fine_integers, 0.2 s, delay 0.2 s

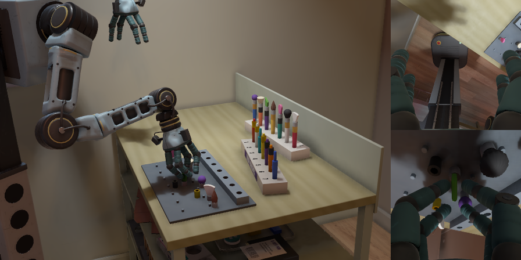R 239 -448 53, 1 -36 -93, 100 3 0, 12, tips 19 -14 131, 19 14 131, -19 14 131, -19 -14 131. L 406 -70 390, 0 0 -100, 0 -100 0, 112, tips 19 66 131, 19 -66 131, -19 -66 131, -19 66 131. Base. Camera -635 -1209 610, 72 60 -35, 62 -78 -5
23906,-44832,5284,19884,20451,-3716,1238,1883,-1410,13129,1857,1449,13114,-1857,1401,13079,-1857,-1432,13080,40574,-6968,38958,-31403,-12,30,11170,1857,6610,13104,1857,-6606,13105,-1857,-6606,13105,-1857,6614,13101,0,0,0

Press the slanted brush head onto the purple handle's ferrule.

23920,-44849,5282,19883,20451,-3713,0,1884,-630,13128,1857,854,13115,-1857,823,13077,-1857,-854,13078,40589,-6991,38951,-31398,-12,43,11170,1857,6610,13104,1857,-6606,13105,-1857,-6606,13105,-1857,6614,13102,0,-2,1
